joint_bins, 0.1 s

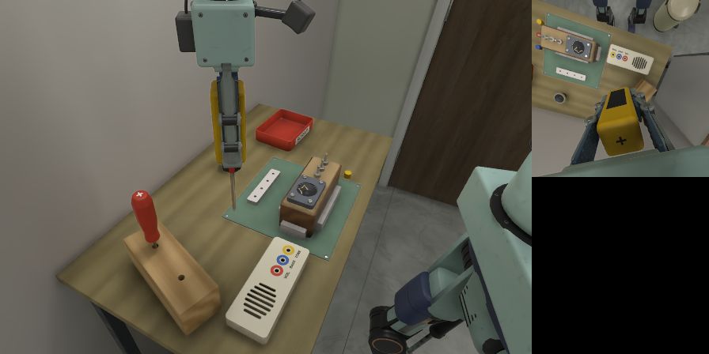R joints -34 18 -41 108 14 60 -29, 465 2 276, 0 1 -100, -29 96 1, 41. Torso joints 438. Camera 345 359 525, 15 -76 -64, -98 -21 2

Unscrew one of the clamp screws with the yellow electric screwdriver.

133 124 129 132 126 126 109 52 128
